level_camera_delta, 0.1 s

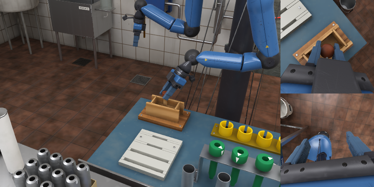R -29 687 1670, -13 99 5, 9 -3 100, 94. L 113 753 1155, -55 82 -15, -26 0 97, 33. Base. Camera 891, 0 54 84, 100 1 0

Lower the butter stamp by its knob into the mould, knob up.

R500500500 L501516500501500500490
